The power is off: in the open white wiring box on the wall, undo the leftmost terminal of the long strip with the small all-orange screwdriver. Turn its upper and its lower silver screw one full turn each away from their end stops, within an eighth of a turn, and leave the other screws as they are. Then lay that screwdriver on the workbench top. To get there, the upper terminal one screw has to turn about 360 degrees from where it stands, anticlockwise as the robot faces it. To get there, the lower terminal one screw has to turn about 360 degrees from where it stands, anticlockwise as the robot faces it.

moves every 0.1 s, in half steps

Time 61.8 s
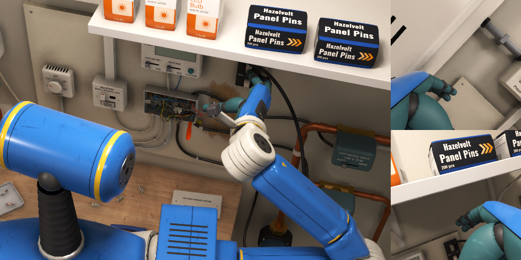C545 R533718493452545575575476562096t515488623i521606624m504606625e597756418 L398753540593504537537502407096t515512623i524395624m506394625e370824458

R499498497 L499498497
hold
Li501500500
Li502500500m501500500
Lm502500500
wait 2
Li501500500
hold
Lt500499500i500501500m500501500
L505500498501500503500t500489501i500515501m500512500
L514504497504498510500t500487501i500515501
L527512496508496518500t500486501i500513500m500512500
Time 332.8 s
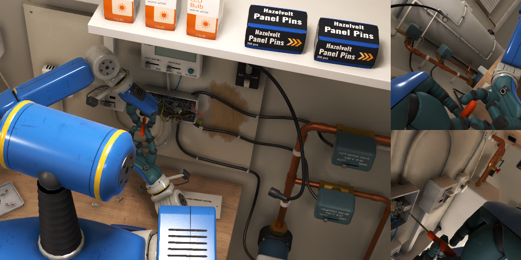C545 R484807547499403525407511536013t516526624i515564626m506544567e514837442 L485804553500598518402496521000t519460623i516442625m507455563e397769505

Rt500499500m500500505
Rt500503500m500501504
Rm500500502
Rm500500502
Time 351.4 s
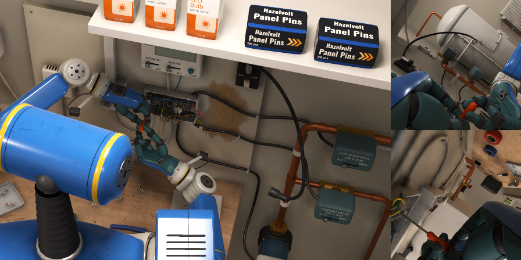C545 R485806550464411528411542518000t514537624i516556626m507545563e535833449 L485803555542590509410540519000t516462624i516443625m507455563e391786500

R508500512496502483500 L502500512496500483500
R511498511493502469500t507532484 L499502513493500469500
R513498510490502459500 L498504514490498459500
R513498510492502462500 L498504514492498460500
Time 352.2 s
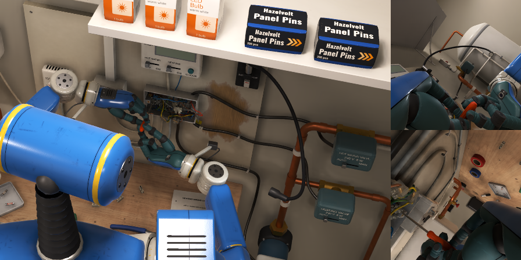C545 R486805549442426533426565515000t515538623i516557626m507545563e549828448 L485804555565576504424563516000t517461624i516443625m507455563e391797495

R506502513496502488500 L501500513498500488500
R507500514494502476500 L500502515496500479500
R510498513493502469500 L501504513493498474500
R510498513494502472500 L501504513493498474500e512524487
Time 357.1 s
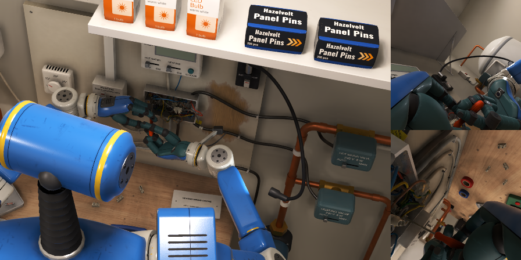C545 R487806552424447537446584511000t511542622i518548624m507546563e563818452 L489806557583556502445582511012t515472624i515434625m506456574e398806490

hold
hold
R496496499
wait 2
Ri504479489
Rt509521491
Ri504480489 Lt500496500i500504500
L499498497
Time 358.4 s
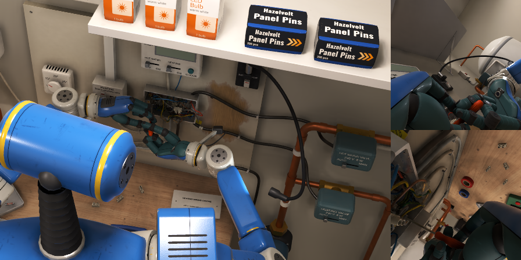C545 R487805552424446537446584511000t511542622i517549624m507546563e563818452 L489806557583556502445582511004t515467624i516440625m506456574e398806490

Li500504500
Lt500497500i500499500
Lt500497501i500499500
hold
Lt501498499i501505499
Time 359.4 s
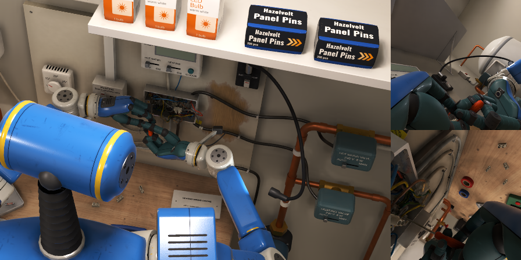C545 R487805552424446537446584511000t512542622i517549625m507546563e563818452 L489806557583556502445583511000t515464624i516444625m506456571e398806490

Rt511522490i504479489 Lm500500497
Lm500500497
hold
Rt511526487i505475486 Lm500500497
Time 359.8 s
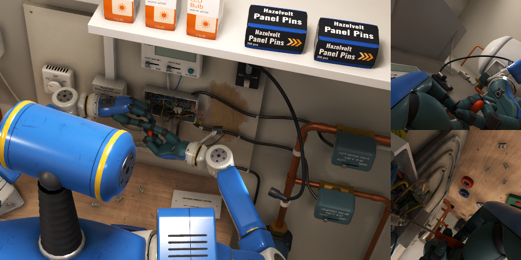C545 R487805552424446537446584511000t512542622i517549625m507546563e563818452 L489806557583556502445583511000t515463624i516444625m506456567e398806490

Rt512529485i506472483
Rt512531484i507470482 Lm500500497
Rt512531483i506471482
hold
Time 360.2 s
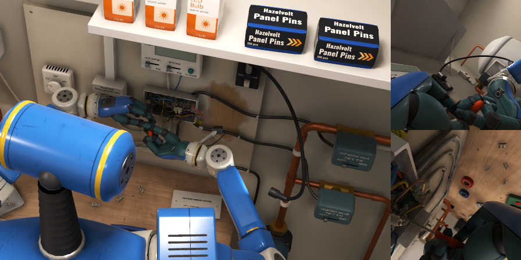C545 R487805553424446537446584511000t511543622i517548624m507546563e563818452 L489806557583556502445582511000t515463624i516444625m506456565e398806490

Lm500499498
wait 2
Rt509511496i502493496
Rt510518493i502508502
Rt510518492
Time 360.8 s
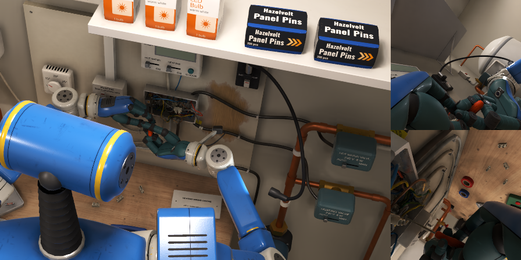C545 R487805552424446537446584511000t513544622i519552625m507546563e563818452 L489806557583556502445582511000t515464624i516444625m506455562e398806490

Rt508516493i501505501
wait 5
Rt503507497
Rt500499500i500501500
Rt500498500i500502500
Rt500496500i500505500
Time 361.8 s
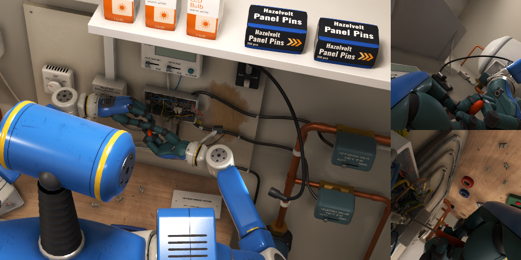C545 R487805552424446537446584511000t513545622i520555625m507546563e563818452 L489806557583556502445582512000t515464624i516444625m506455562e398806490

Rt501491501i499510500m500500502
Rt502489502i498512501m500497505
Rt502489502i496513501m500499507
Rt501493502i496512502m499499511
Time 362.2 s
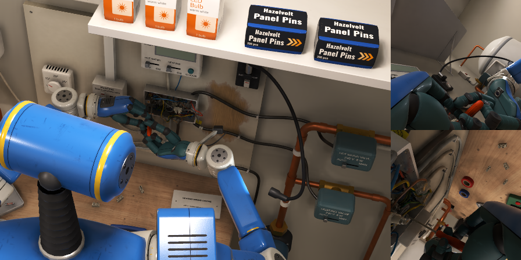C545 R487805552424446537446584511003t514534623i517562624m507544568e563818452 L488806557583555502445583511000t515465624i516445625m506455562e398806490

R498500499t501494501i496511501m499500510
Rt501494502i495509501m499500509
R499498497t501494501m500501507
R498496495t502495501i498500500
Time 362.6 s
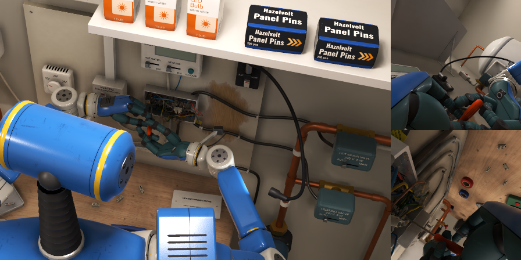C545 R487806552424447537447584511013t514529624i514572626m506544578e563818452 L489805557583555502445583511000t516464624i516444625m506455562e398806490

Ri500494500m500501503
R497496492i501493500m500501503
Rm500499501
R497496492t501498500m500499500
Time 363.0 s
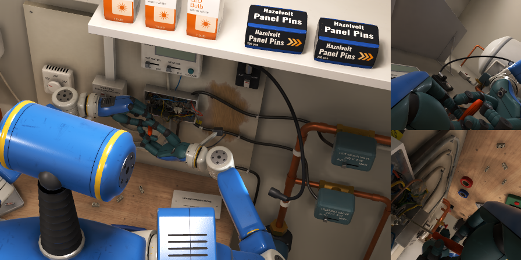C545 R487806551424446537446584511013t516527625i515565626m506544581e563818451 L489806557583555502445583511000t516464624i516444625m506455562e398806490

R497496492t500501500i500499500m500498499 L496498499
R495496491t499502500m499498498 L494498498
R495496491m499500499 L490496498
R495496491t500502500m500500498 L487496499
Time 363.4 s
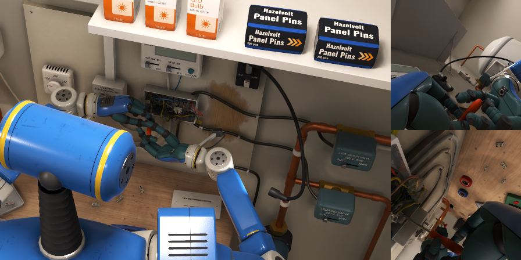C545 R486806550424446537446584511011t515528625i515564626m506543580e563818450 L488805557583555502445583511000t516463624i516444625m506455562e397806490

Rm500500497 L487494499500502500500
R496496494m500500496 L489494500
R496498494 L489492500
R496498494m500500497 L489492500
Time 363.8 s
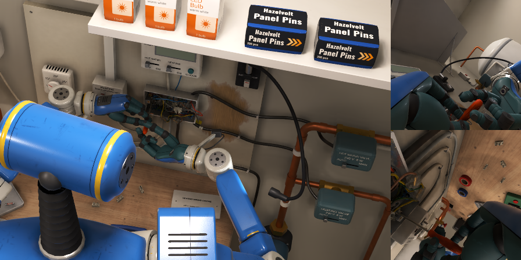C545 R486805550424446537446584511010t515529625i515564626m506544576e563818450 L486805557583556501445582512000t515464624i516444625m506455562e397805490

R496498494 L489492500499500502500
L491494501
hold
hold
hold
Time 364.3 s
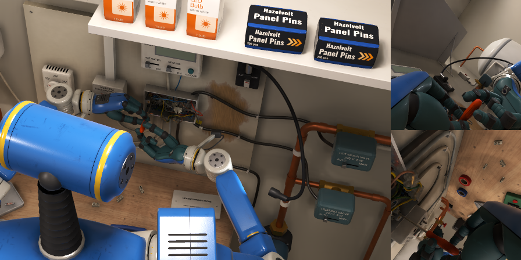C545 R486805549424446537446584511010t515529625i515564626m506544574e564818449 L485804557583556500444582512000t515464624i516444625m506455562e396805491

hold
R498498499501500507500
R496500500504500517500
R494504500507500526500
R496506500508500533500
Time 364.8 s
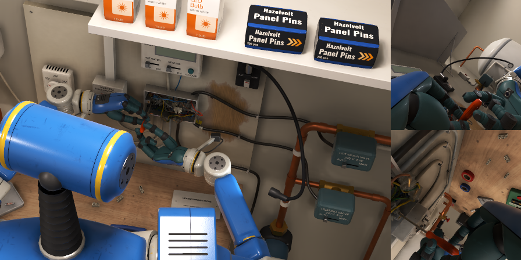C545 R486806549430439536439578513010t515529625i515564626m506544574e559823448 L485804557583556500444582512000t515464624i516444625m506455562e396805491

R494508500508500538500
R493506501508500540500
R493504501508500540500
R493502501508500540500
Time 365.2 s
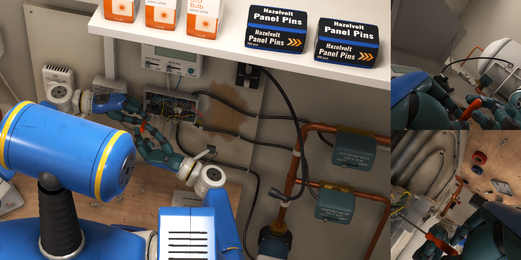C545 R486807549448421532421559517010t515529625i515564626m506544574e544831447 L485804557583556500444582512000t515464624i516444625m506455562e396805491

R492502499508500540500
R492500499508500540500
R492500499507500535500
R491498501505500530500 L498496499
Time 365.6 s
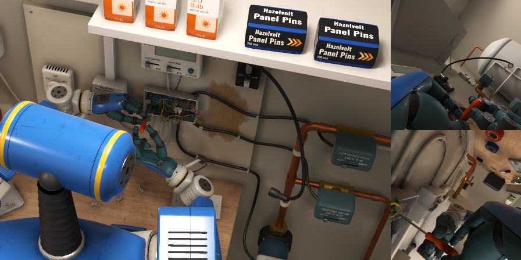C545 R485807549468409528409538519010t515529625i515564626m506544574e531834447 L485804557583556500444582512000t515464624i516444625m506455562e396805491

R494500500504500523500
R496498499504500517500
R498498499503502510500
hold
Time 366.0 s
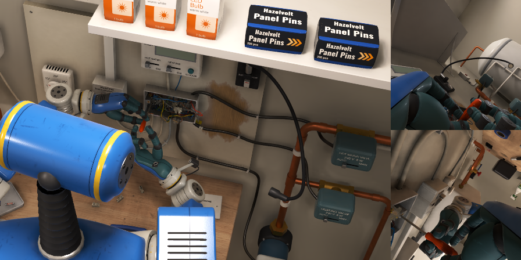C545 R485807549482405525405523520010t515529625i515564626m506544574e525835449 L485804557583556500444582512000t515464624i516444625m506455562e396805491

hold
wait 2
R501496498
R501494498
hold
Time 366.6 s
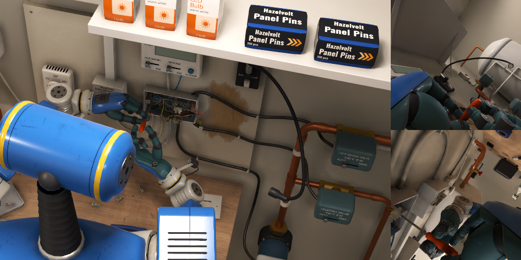C545 R485807550483405525405522520010t515529625i515564626m506544574e525835449 L485804557583556501444582512000t515464624i516444625m506455562e396805491

R500496500
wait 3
Rt500506500i501493500
hold
R499496497t500506500i501493500
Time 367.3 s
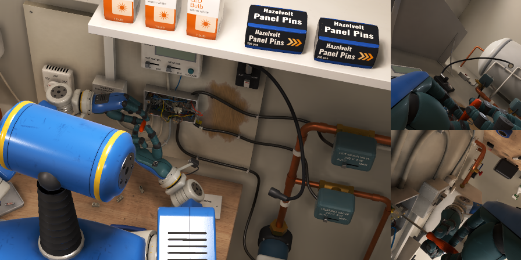C545 R485806550483405525405522520005t515532625i516561626m506544574e525835449 L485804557583556501444582512000t515464624i516444625m506455562e396805491

Rt500506500i501493500
Rt500502499i500497499
Rt501514495i502484494m500500499
Rt502527488i505472485m501500497
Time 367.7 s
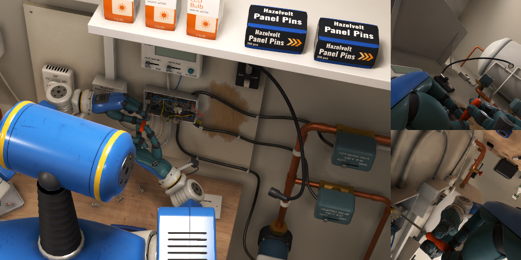C545 R485806550483405525405523520000t516535625i516555626m506544574e525835449 L485804557583556500444582512000t515463624i516444625m506455562e396805491

Rt504536481i507467479
Rm500500497
Rt504537481i507464479m500500497 L498498499
Rt504535483m500500497
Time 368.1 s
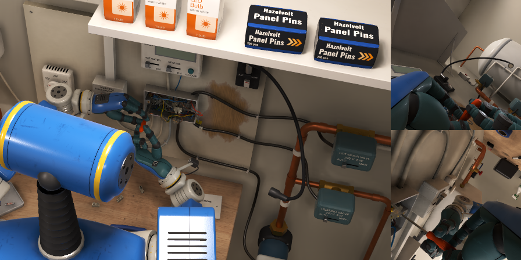C545 R485806550483405525405523520000t516537624i516556626m506544569e525835449 L485804557583556501444582512000t515464624i516444625m506455562e396805491

Rm500500497
hold
Rt504535482m500500497
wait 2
Rm500500497
hold
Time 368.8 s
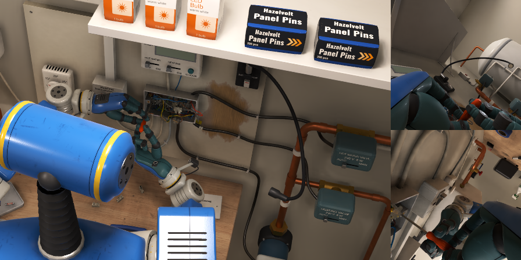C545 R485806550483405525405523520000t516537624i516556626m506544565e525835449 L485804557583556501444582512000t515464624i516444625m506455562e396805491

hold
R500498500 Lt501493498i501508497
R501498503 Lt499500500i500501500
Lt500502500i500498500
R501496503 Lt500503500i499497500
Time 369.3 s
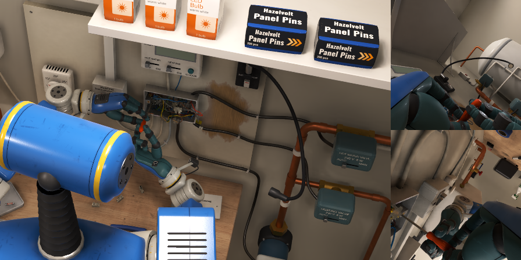C545 R485806550483405525405523520000t515537624i516556626m506544563e525835449 L485804557583556501444582512002t515465624i516443625m506455562e396805491

L501498498501500507500
L501496496503500514500i500498500
L502494494505500526500
L505492493505500535500i500499500m500500501
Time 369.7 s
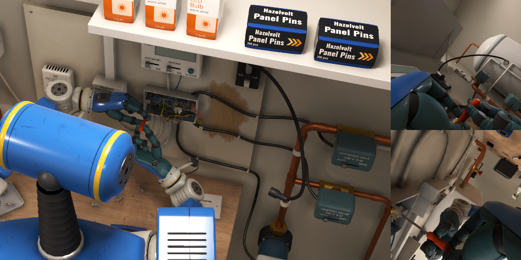C545 R485806550483405525405523520000t515538624i516556626m506544563e525835449 L485804557579561501439578513005t515467624i516440625m506455562e394803492

L505492493508502540500i499498500m500500502
L505494493508502540500t500501500m500501507
L505494493508500538500i500499500m500501505e485446526
L506494491508500538500m500501507
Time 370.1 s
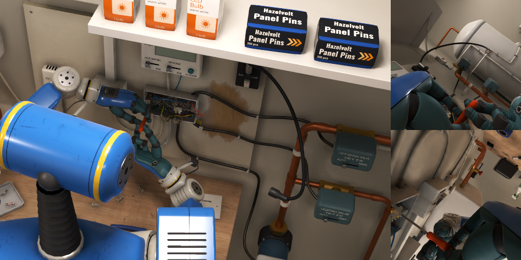C545 R485806550483405525405523520000t515538624i516556626m506544563e525835449 L485804556558581505419557517006t515468624i515438625m506456568e390793496

L506494491508500538500m500499504
L506496491508500540500m500499503
L505496493507500537500m500500502
L504496495507500531500
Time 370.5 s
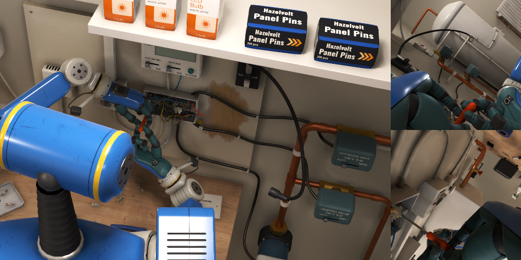C545 R485806550483405525405523520000t515538624i516556626m506544563e525835449 L485804555536593510408533519006t515468624i516438625m506456572e390783501

L503496497506500524500m500500502
L503498497504500517500m500500502
L501498498501500509500
L501498498
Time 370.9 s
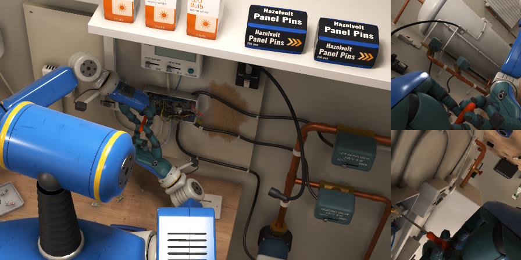C545 R485806550483405525405522520000t515538624i516556626m506544563e525835449 L485804554524596513404521520006t515468624i516438625m507456574e392778502

hold
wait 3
L503500499
hold
L502500501
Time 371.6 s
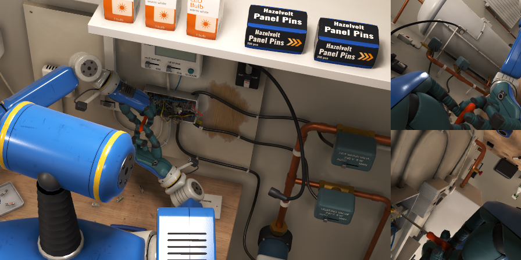C545 R485806550483405525405523520000t515538624i516556626m506544563e525835449 L485804554524596513404521520006t515468624i516438625m507456574e392778503

hold
hold
hold
L501496498
L500494496
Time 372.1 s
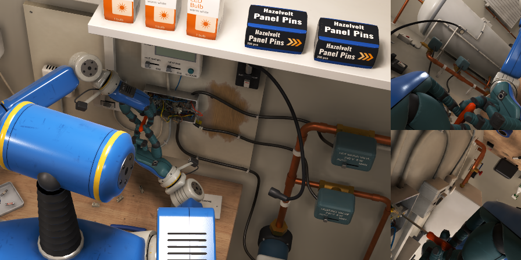C545 R485806550483405525405523520000t515538624i516556626m506544563e525835449 L485804554524596513404521520006t515468624i516438625m507456574e392778503

hold
hold
L500498500
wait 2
Rt506535483i508462478m500501500
hold
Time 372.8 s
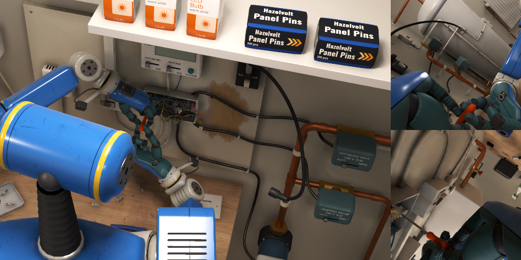C545 R485806550483405525405523520000t515537624i516556626m506545563e525835449 L485804554524596513404521520006t515468624i516438625m507456574e392778503

Lt500497500i500504500
hold
Lt500497500i500505500
Lt500497500i501505500
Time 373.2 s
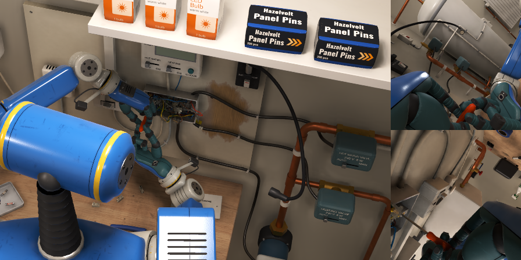C545 R485806550483405525405523520000t515537624i516556626m506545563e525835449 L485804554524596513404521520002t515466624i516441626m506456574e392778503

Li500501500
Lt500495498i501507497m500500499
Lt502482493i504520491m500500497
Lt504470486i507531484
Lt504468484i505532481m500500497
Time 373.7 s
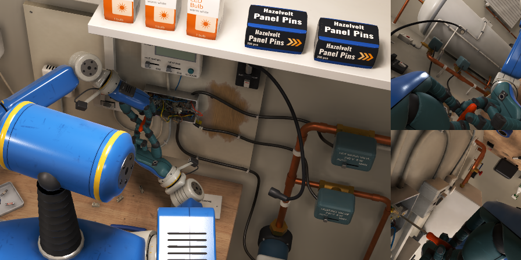C545 R485806550483405525405523520000t515538624i516556626m506545563e525835449 L485804555524596513404521520000t516463623i520444625m507456572e392778503

Li503532481m500500497
Li506531482m500500497
Lt505469484m500500497
Lm500500497
hold
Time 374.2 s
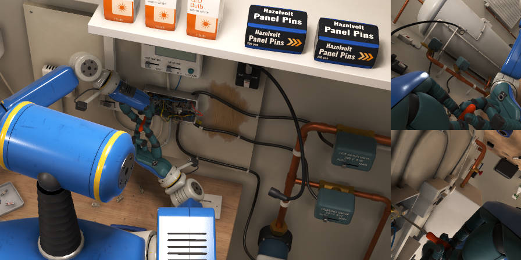C545 R485806550483405525405522520000t515538624i516556626m506545563e525835449 L485804554524596513404521520000t515463623i516444625m507456567e392778503

Lm500500497
hold
Lm500500497
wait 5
L499498502
hold
hold
R502500505 L499498504
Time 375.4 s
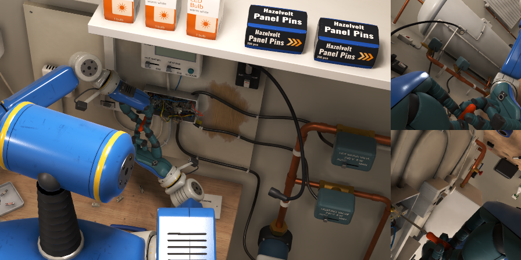C545 R485806550483405525405522520000t515538624i516556626m506545563e525835449 L485804554524596513404521520000t515463623i516444625m507456563e392778503

R503500508499500497500 L500498506501500498500
R507500509497500486500 L498498510497500486500
R509500510493500474500 L499500513493500474500
R511502511491500464500 L497502512493498465500
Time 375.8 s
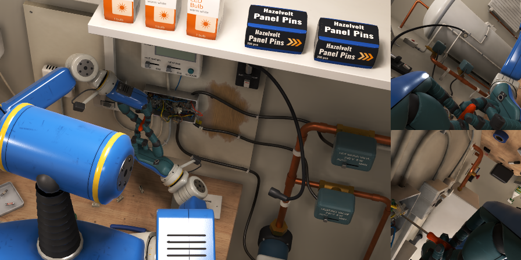C545 R485806550475407526407531519000t515538624i516556626m506545563e528834450 L485803554532594510406529520000t515463623i516444625m507456563e392781502

R511502511492502462500 L497502512493498463500
R509502510492502462500 L498502510494500461500
R509502510491502464500 L500500511493500463500t506469484m500499499e499542482
R509502510493502475500 L502500512495498474500
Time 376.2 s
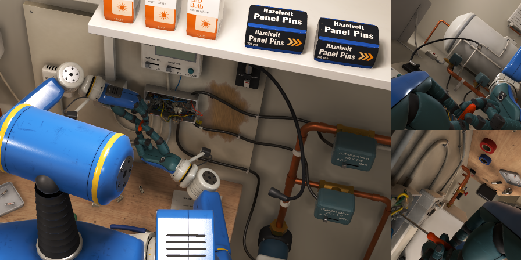C545 R485806550453417530417553517000t514538624i516556626m506545563e540832448 L484803554553584506416552518000t515463623i516445625m507455563e390791498

hold
hold
hold
R502506512497500497500 L507498509499500497500
R502506512498500495500 L507496509500500496500
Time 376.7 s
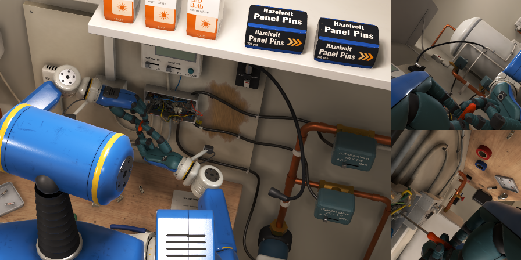C545 R485805550449420531420557517000t514538624i516556626m506545563e543831448 L484804555557582506419556517000t516463623i517444625m507455563e390792497

R501506513499502493500 L509496510499500493500
R501506513498502495500 L511494511499498493500
hold
R504506512497502497500 L511494509500500496500
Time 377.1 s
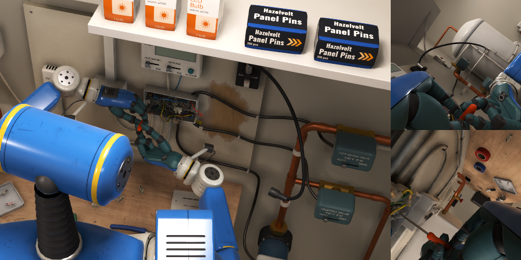C545 R484805550447421531421559517000t514538624i516556626m506545563e544830449 L484803555559581505420558517000t516464623i517445625m507455562e390793496

R504508512
Rt508534483
hold
Li506529483
hold
R504508512499500502500 L511496509500498500500
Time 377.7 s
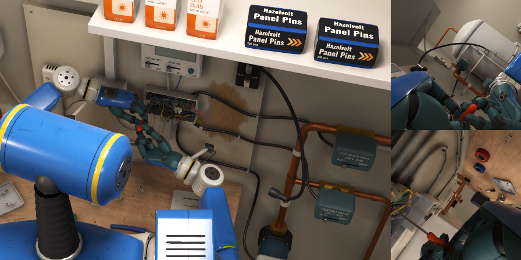C545 R485806550447421531422560517000t515537624i516556626m506545563e544830448 L484803555559580505420558517000t516464623i517445625m507455562e390793496

R502508512499500508500 L511494509501498507500
R500508511500502517500 L511494509504500517500
R499506508503502525500 L512494507506500524500
R500508506505502530500 L511494504506500528500
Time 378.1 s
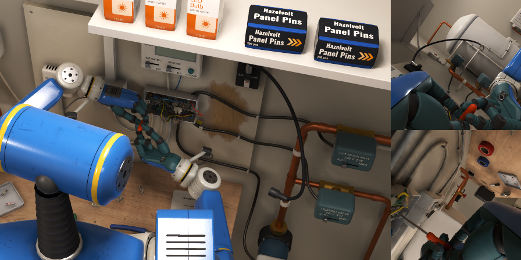C545 R485806550453417530417553517000t515537624i516556626m506545563e539832448 L485803555553585506416551518000t516464623i517445625m507455562e390789498

R499506504506500533500 L509496504506500533500
R499504504504500532500 L509496506507500531500
R499502502503500529500 L507496505508498529500
R497502501504500523500 L503496503506498524500
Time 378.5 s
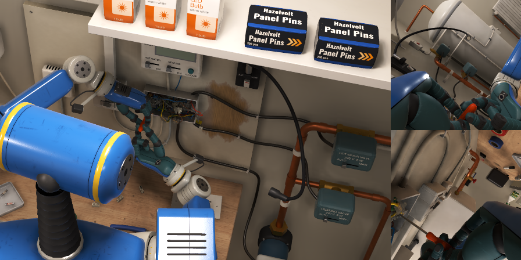C545 R485806550474407526407531519000t516538624i516556626m506545563e528834449 L485804554532594511407530520000t516464623i517445625m507455562e391781502

R499502502503500519500 L500498504503498519500
R500500500502502512500 L500498504502500512500
hold
hold
